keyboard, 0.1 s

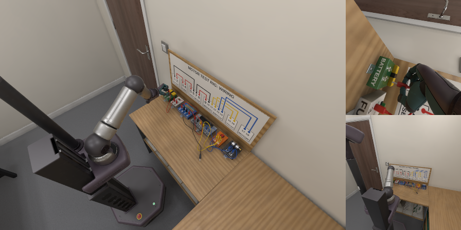R -93 954 957, 87 49 9, -11 1 99, 1, tips 18 34 106, 19 56 108, 7 45 63, -10 43 56, -22 41 51. Base. Camera 1862, -6 80 60, 100 7 0

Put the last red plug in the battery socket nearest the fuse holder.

> x1 thumb 0 -3 2 index -1 3 2 middle 0 0 -1
